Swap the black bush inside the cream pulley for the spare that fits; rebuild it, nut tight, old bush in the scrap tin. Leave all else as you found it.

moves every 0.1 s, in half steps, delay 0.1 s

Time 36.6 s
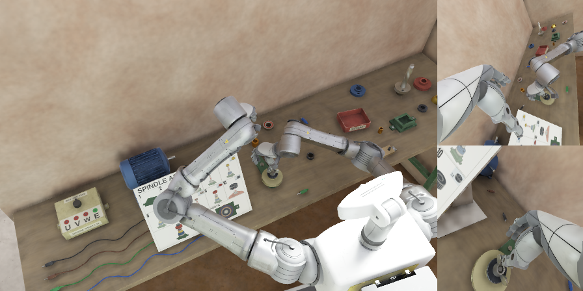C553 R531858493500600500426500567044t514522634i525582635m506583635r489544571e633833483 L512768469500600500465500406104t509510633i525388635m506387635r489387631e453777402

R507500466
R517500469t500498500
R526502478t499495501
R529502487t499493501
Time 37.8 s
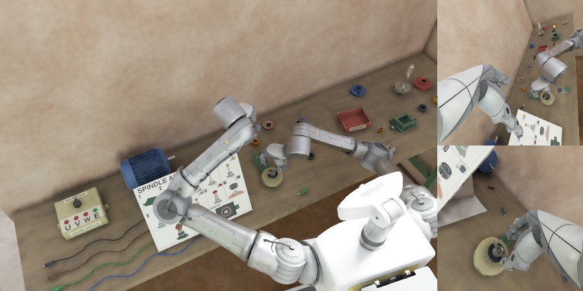C553 R540858494500600500426500568054t512512634i525582635m506583635r489544571e641834484 L512768469500600500465500406104t509510633i525388635m506387635r489387631e453777402

R479500518t501505500
R474500511t501507499e475500498
R472500501t501507499
R473500492t501508499
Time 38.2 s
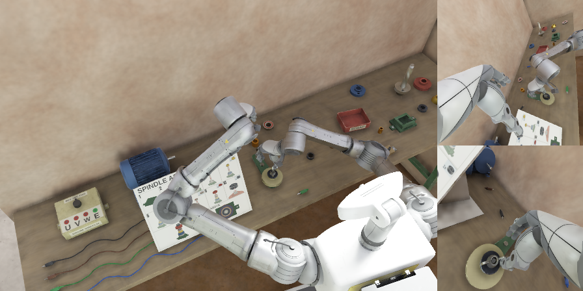C553 R535858497501600500426501567052t513514634i525582635m506583635r489544571e637833484 L512768469500600500465500406104t509510633i525388635m506387635r489387631e453777402

R477500482t501508500
R481500476t501508500
R489500470
R497500467t501504500
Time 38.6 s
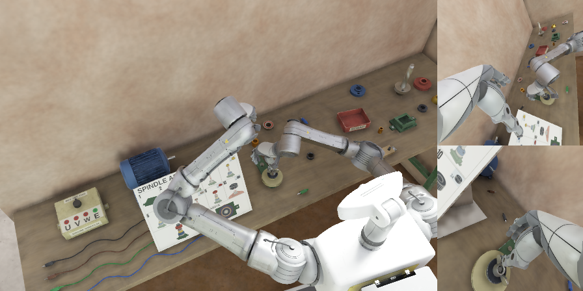C553 R531858493500600500426500567044t514522634i525582635m506583635r489544571e633832483 L512768469500600500465500406104t509510633i525388635m506387635r489387631e453777402

R507500466
R515500470t500498500e507510497
R526500478t499495500e516512497
R531502487t499493500
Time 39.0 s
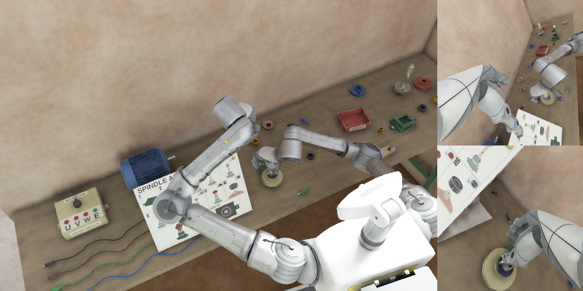C553 R533857488500600500426500567040t515526633i525582635m506583635r489544571e634834483 L512768469500600500465500406104t509510633i525388635m506387635r489387631e453777402

R533502497t499492500
R530502505t498491501
R528500514t499492501
R522500521t499493501
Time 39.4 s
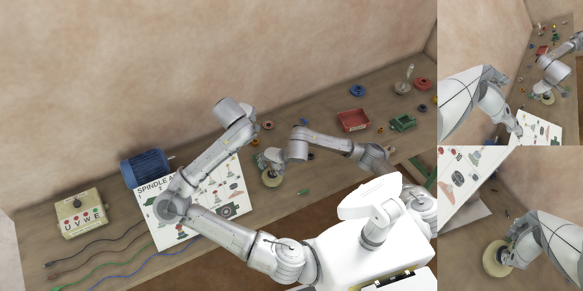C553 R539858488500600500426500568047t513519634i525582635m506583635r489544571e640834483 L512768468500600500465500406104t509510633i525388635m506387635r489387631e453777402

R514500527
R506500530
R497500528e498498501
R489500524t500502500e488500498
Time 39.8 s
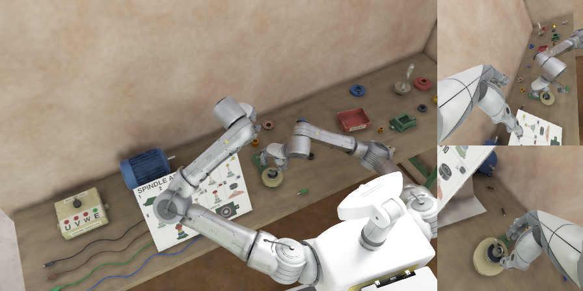C553 R540857494500600500426500568053t512513634i525582635m506583635r489544571e641833484 L512768469500600500465500406104t509510633i525388635m506387635r489387631e453777402

R479500518t501504500
R474500511t501505500
R472500501t501507499
R473500494t501508499
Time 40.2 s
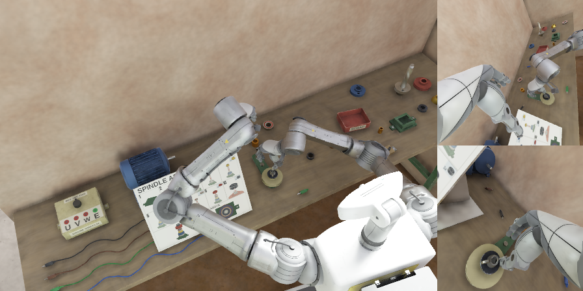C553 R535857497501600500426501567053t512513634i525582635m506583635r489544571e637832484 L512768469500600500465500406104t509510633i525388635m506387635r489387631e453777402

R483500492t501508499
R493500494t501508499
Rt501507500
hold
